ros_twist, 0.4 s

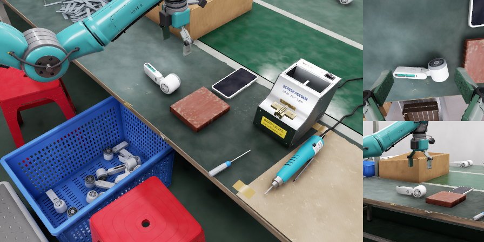R 1001 -162 872, 2 0 -100, -10 -100 0, 96. Camera 432 -766 1427, 48 48 -73, 72 -69 2

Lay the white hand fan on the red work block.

twist: {linear: {x: -0.046, y: 0.055, z: -0.021}, angular: {x: 0.08, y: -0.16, z: -1.19}}
gripper: {position: 0.062}
